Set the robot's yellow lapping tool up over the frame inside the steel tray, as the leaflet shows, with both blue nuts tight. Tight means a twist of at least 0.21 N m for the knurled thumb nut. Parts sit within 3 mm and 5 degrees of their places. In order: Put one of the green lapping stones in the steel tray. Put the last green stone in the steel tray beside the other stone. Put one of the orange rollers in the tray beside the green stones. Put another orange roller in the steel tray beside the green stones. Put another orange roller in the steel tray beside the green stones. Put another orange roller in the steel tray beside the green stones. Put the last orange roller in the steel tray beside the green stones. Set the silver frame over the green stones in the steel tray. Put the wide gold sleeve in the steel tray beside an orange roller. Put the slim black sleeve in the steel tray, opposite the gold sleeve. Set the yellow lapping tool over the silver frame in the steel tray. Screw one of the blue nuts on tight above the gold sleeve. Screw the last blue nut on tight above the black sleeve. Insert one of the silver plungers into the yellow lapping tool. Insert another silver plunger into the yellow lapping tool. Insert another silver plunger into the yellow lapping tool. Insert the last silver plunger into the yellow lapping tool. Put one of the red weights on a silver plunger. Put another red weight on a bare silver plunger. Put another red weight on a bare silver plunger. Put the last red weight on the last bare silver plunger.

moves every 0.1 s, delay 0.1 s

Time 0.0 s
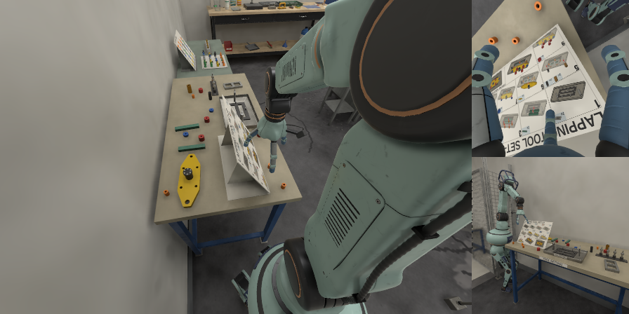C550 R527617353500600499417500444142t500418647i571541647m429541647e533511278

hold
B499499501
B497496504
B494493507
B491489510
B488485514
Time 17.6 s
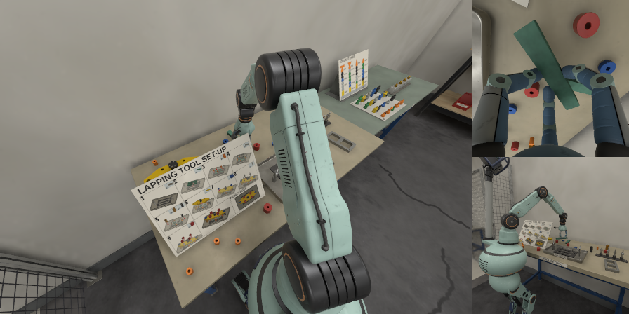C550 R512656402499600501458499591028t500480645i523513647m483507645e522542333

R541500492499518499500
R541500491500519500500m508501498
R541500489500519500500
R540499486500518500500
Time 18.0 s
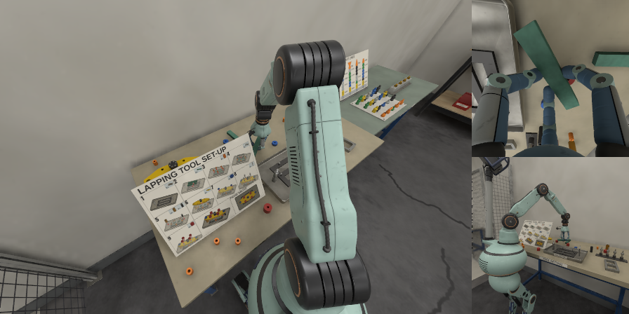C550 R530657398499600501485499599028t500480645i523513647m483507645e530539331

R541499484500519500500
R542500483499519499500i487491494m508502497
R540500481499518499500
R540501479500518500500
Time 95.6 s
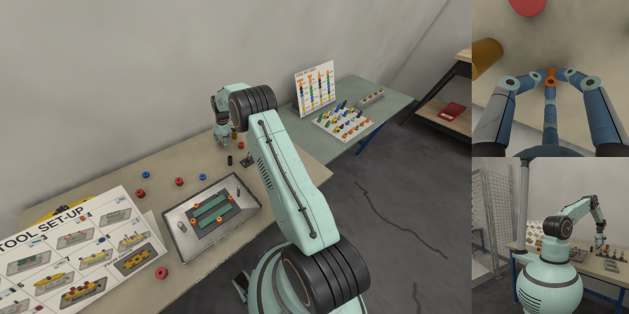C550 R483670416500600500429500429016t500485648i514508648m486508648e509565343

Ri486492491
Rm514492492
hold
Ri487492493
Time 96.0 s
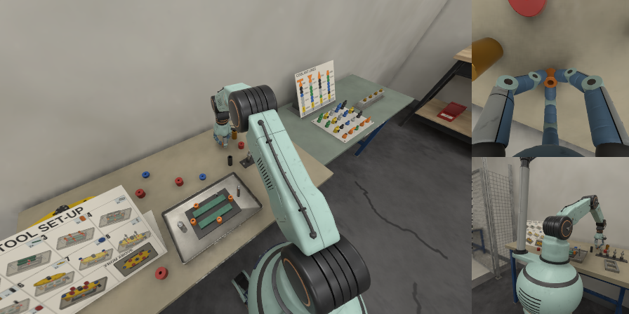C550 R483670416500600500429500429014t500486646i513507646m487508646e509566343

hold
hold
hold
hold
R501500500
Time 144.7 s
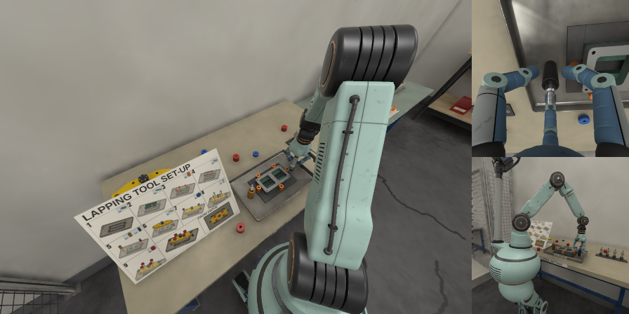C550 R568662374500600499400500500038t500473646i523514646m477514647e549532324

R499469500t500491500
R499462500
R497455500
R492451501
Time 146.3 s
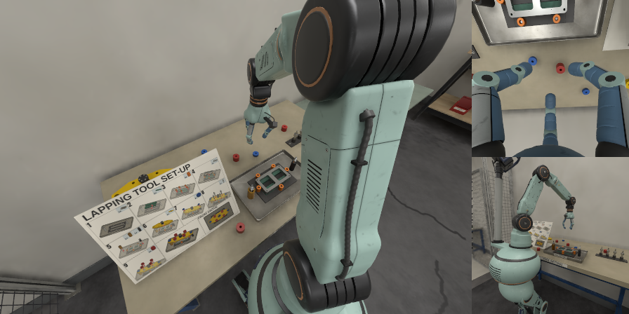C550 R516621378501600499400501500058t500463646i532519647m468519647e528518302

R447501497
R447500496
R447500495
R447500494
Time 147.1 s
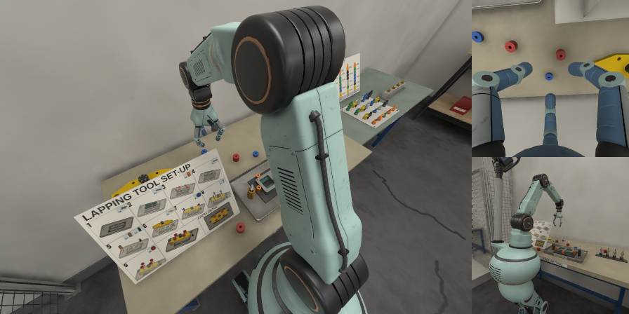C550 R469621374501600499400501500058t500463646i532519647m468519647e512525307

R449500490
R449500490
R448500488
R449501487500500502500
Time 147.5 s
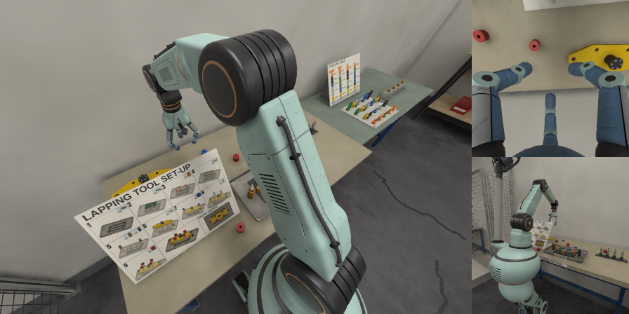C550 R445621370501600499400501500058t500463646i532519647m468519647e500531309

R449501486
R450501485
R450505484
R451510484
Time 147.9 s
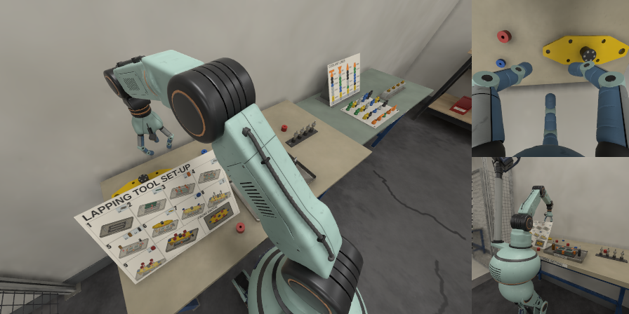C550 R423621364500600499400500500058t500463646i532519647m468519647e488540310

R455519485
R460529486
R470537489
R479541492
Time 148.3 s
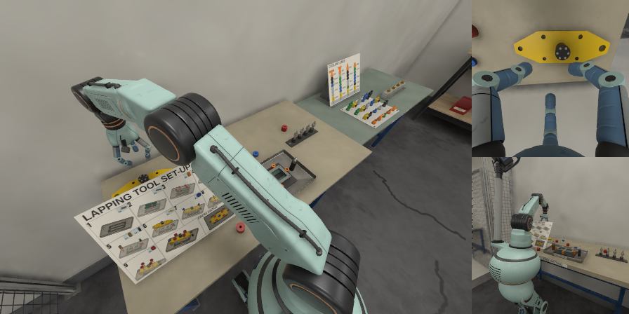C550 R403629357501600499400501500058t500463646i532519647m468519647e474555310

R488540496
R494537498
R498530499
R500524500
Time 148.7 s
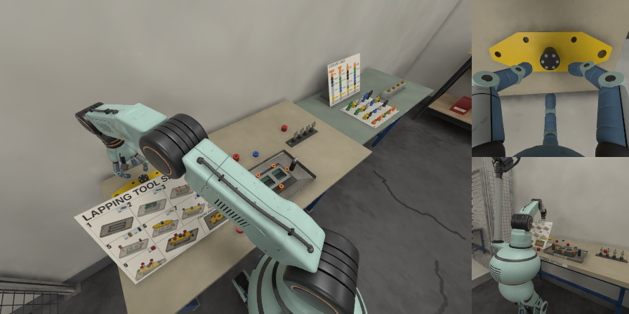C550 R396647355500600499400500500058t500463646i532519647m468519647e468565310

R500514500
hold
hold
hold
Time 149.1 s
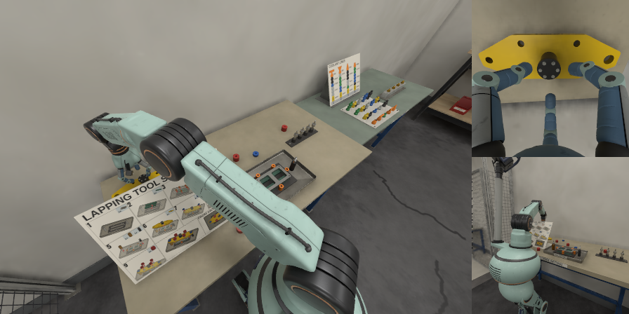C550 R396653355500600499400500500058t500463646i532519647m468519647e468567311

R501509501t500502500i498499500m502499500
R502518502501500500500t500506499i492495498m508495498
R502522501t500502500i498498500m503498500
R501521500t500507499i492495498m509495498
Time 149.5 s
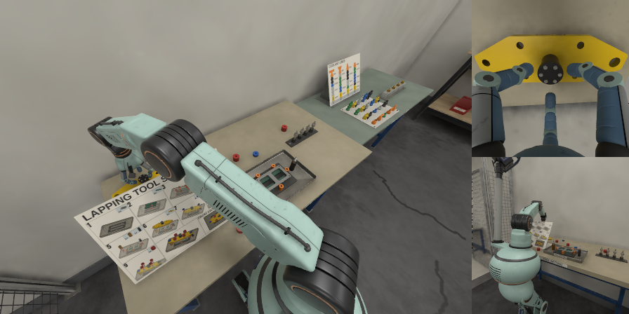C550 R397658355500600500400500500050t500466646i528516646m472516646e467569311

R500517500t500500501i502501501m498501501
R500512500
R499506500
hold
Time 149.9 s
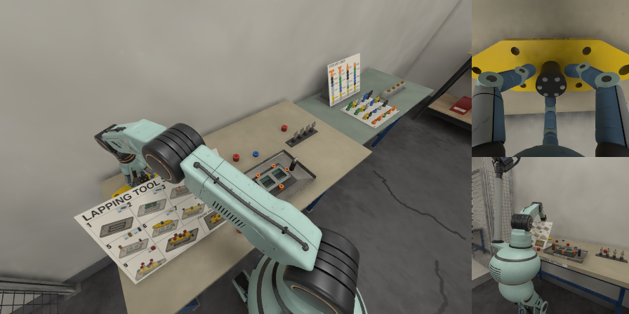C550 R397665355500600500400500500049t500467647i528516646m472516646e466572312

R500501500
hold
R500500500
hold
Rt500506500i496498500m504497500
hold
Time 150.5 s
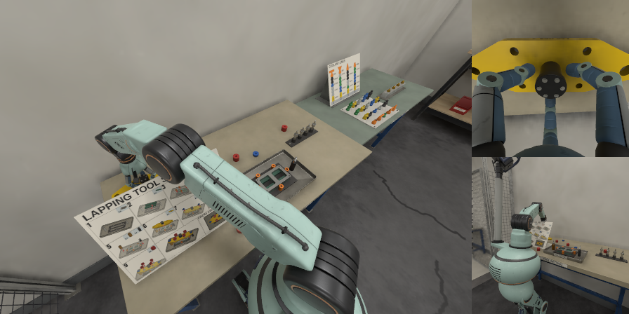C550 R397665355500600500400500500051t500467647i529516647m471517647e466572312

Rt500506500i496498500m504497500
Rt500506500i496498500m505498500
Rt500506500i496498500m505498500
Rt500506500i496498500m505498500
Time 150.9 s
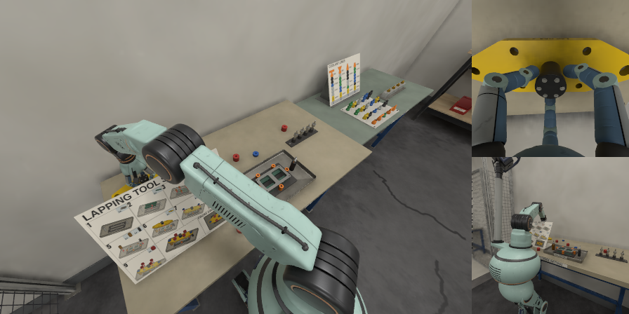C550 R397665355500600500400500500039t500474647i525514647m476514647e466572312

Rt500501499i496497500m504497500
Ri500499500m504497500
Rt500514494i486492493m514492493
Rt500526487i473484483m527485482
Rt500528486i470483481m529484480
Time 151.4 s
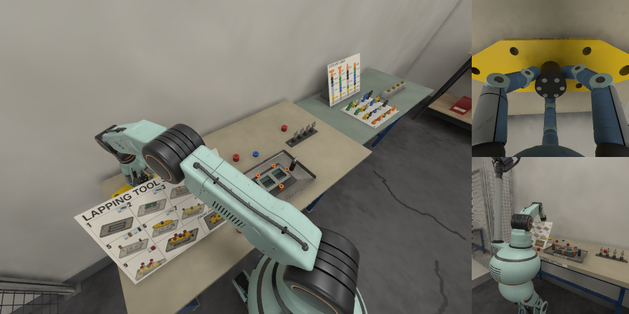C550 R397665355500600500400500500032t500476647i522512647m480511647e466572312

Rt500524488i473485484m526485483
Ri474484484
Rt500525488i472483483m527484482
Rt500528485i469481479m530482478
Rt500530482i466480475m533481474
Rt500531481i465479473m535480472
R500496499m535480473
R500490499t500531482
R500482500
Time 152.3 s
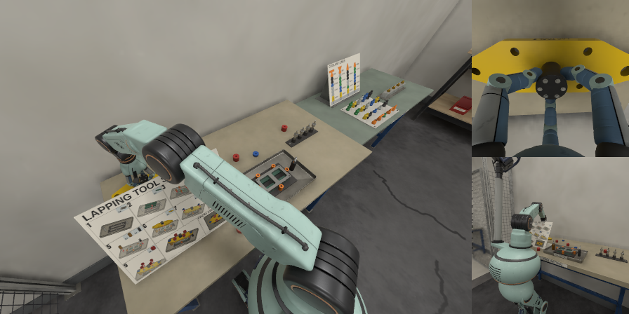C550 R397666355500600500400500500029t500479646i521512646m481511646e466572312

R501475501
R503466501
R505463501500499500500
R509462504
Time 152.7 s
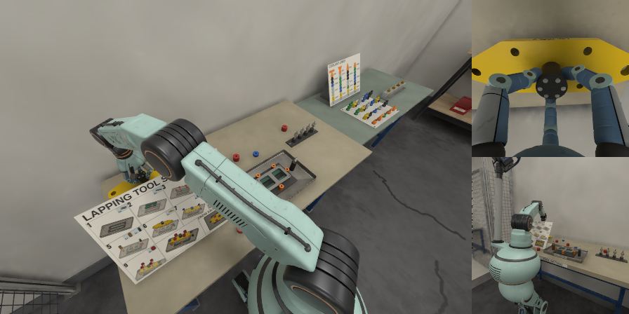C550 R398657355500600500400500500029t500479646i521512646m481511646e468567311

R515461508
R521462514
R529465520
R536470525
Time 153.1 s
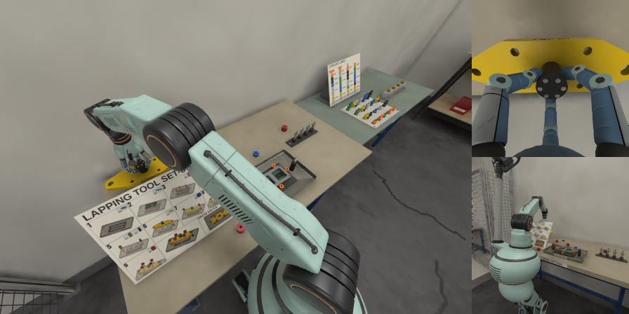C550 R403641359500600500400500499029t500479646i521512646m482512646e474558311

R541476527500499500500
R544483525
R547489523500499499500
R549492519
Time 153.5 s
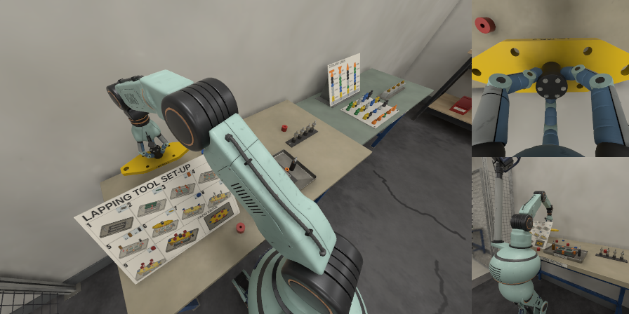C550 R421632370499600500400499498029t500479646i521512646m482511646e485547314

R550494516
R551493513
R552492511500499500500
R553491510
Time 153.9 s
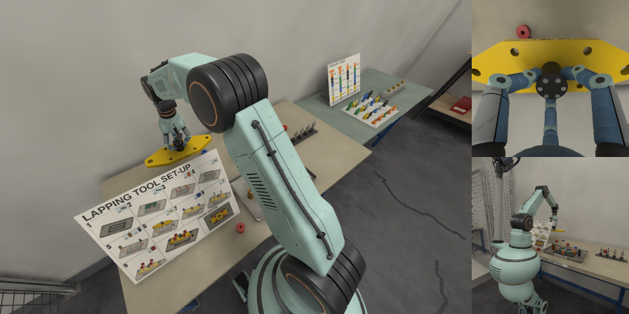C550 R443631377500600500400500497029t500479646i521512646m482512646e497538315

R553490510500499499500
R551490510
R551492509
R551493508
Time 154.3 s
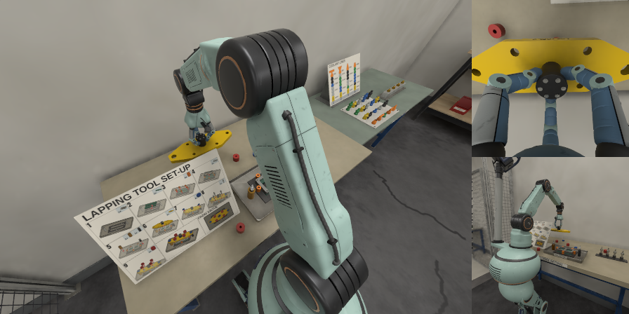C550 R466628382500600500400500496029t500479646i521512646m482512646e508530313

R553494507500499499500
R552495504
R552496500
R552497494500499499500
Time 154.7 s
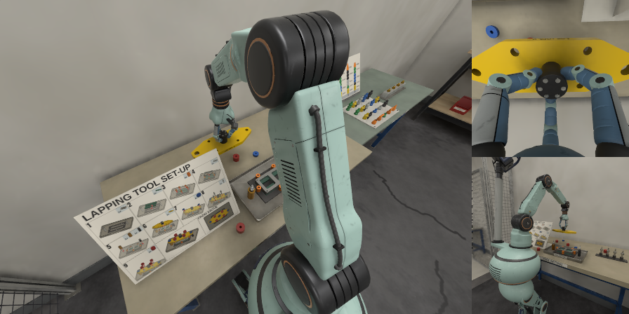C550 R489627385500600500400500495029t500479646i521512646m482512646e518526311

R552497489
R550496484
R547496479
R543498475
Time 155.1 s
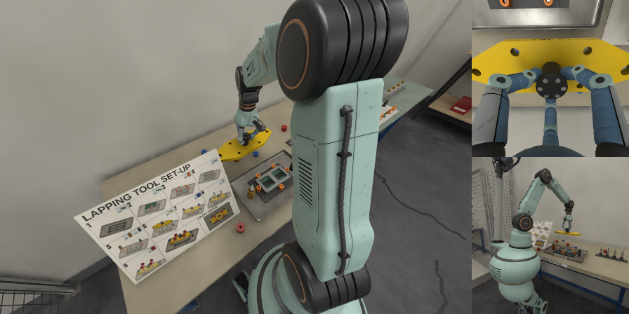C550 R512627380500600501400500494029t500479646i521512646m482511646e527520306

R540499473500499499500t500530483i465478473m534479472
R535500473
R530502474
R525505476
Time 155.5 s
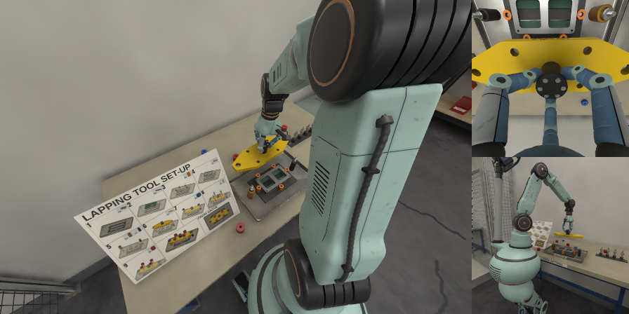C550 R529628369500600501400500493029t500479646i521512646m482511646e532516296

R521506479
R517508482499499500500
R513510486
R509511490
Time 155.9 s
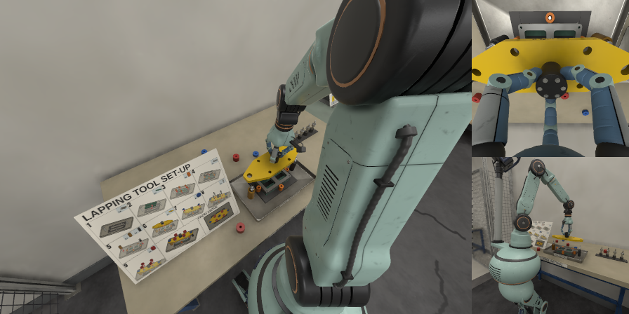C550 R538631360500600501400500493029t500479646i521512646m482511646e534514292

R505510494
R502506498
R500501499
hold
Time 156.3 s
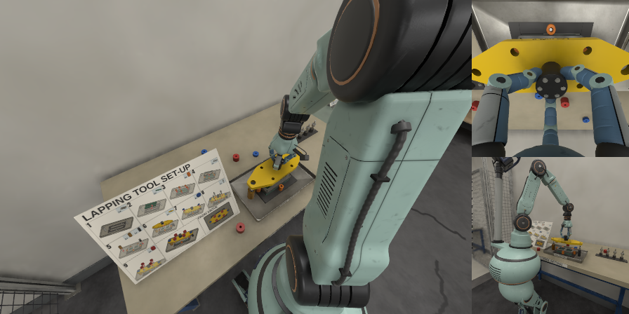C550 R542638357500600500400500492029t500479646i521512646m482511646e535514294

hold
hold
R501503500500502500500
R501509499500503499500
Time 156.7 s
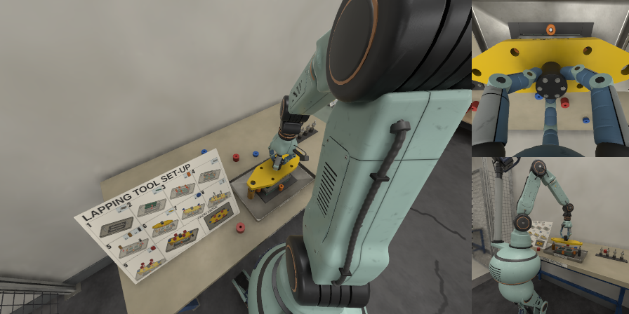C550 R542638357500600500400500492029t500479646i521512646m482511646e535514294

R501510499
R500508500
R500505500
R500503499
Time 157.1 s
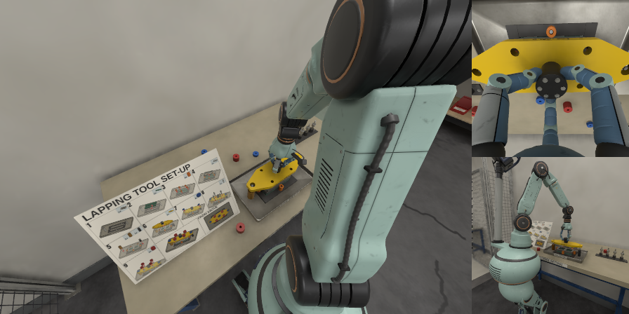C550 R542642356501600500400501495029t500479646i521512646m482511646e535516298

R500501499
R500501500
R500502500
R500503499
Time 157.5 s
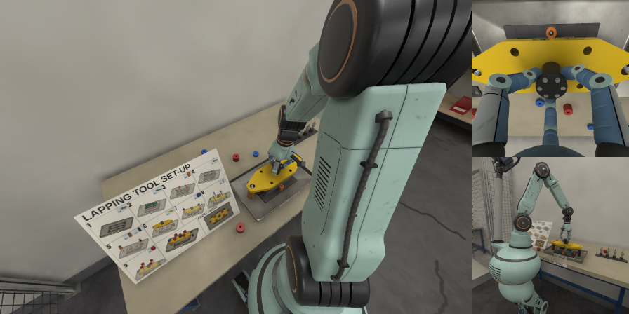C550 R542645357501600500400501495029t500479646i521512646m482511646e535517300

R500503499
R500502500
R500501500
hold
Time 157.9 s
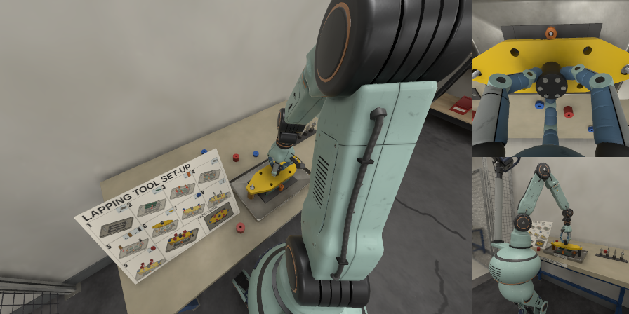C550 R542648356501600500400501495029t500479646i521512646m482511646e535518302

hold
hold
R500500500t500516493i480488489m519488489
Rt500499500i499500500m501500500
Rt500498500i502501500m498501500
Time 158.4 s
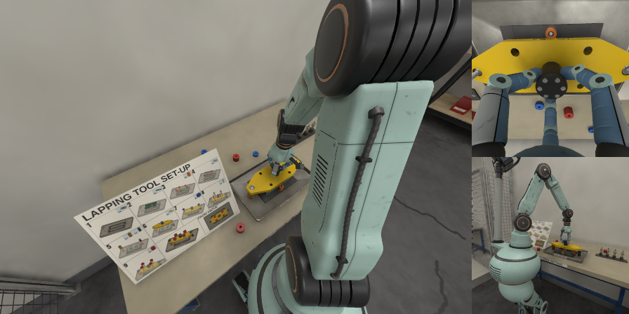C550 R542649357501600500400501495029t500479646i521512646m482511646e535518303

Rt500496500i503502500m497502500
Rt500489500i508505500m491505500
Rt500487500i511506500m489506500
Rt500491500i507504500m491504500
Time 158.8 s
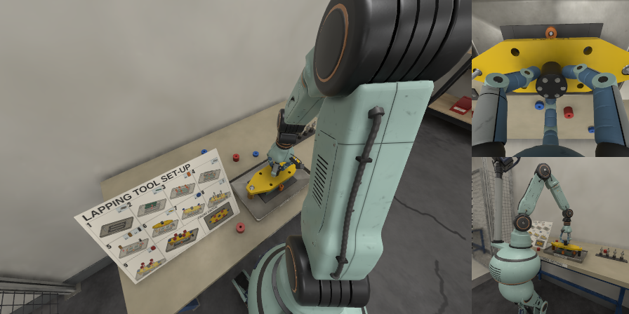C550 R542649357501600500400501495039t500473647i525514646m478514646e535518302

Rt500497500i502501500m496502500
Rm499500500
hold
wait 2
R500491500
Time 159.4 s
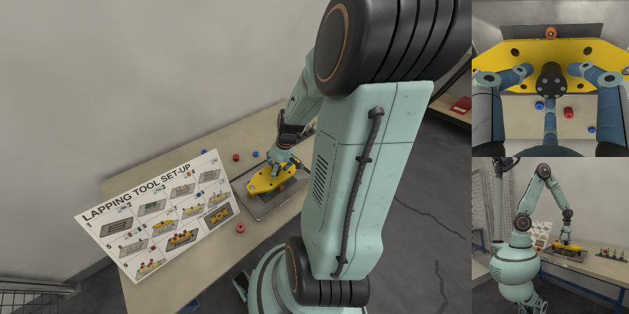C550 R542649357501600500400501495055t500465647i531518646m470518646e535518302

R499481500t500501500
R493474503500499500500t500506498i493496498m507496498
R485474508500497500500t500502500i498499500m502499500
R473482515500494500500t500508498i491495498m509495498
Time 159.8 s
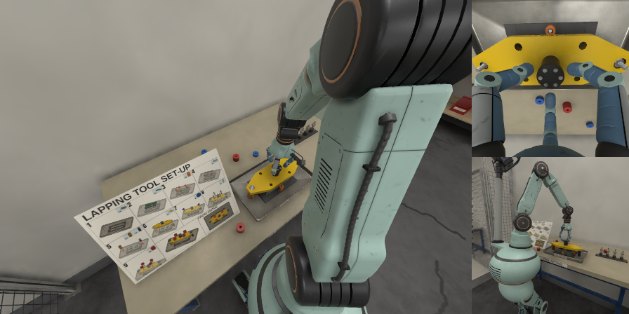C550 R541642357501600500400501494052t500466646i530517646m470517646e535516297

R462491521499493501500t500499501i502501501m498501501
R456496524499492501500i502501501
R454498525500491500500t500496501
R455500524501491501500
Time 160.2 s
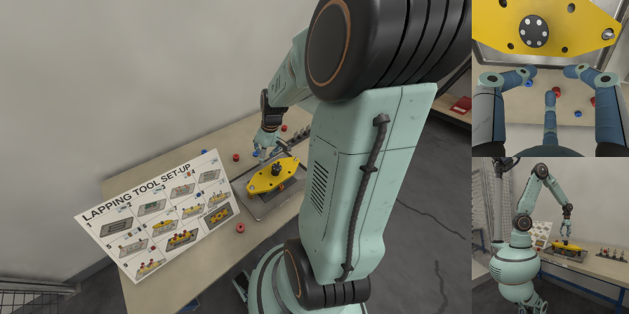C550 R526636366501600500401501484046t500469646i527515646m473515646e531517299

R455500524500491501500
R455500525500490501500
R455500524500490501500
R455500524501490501500
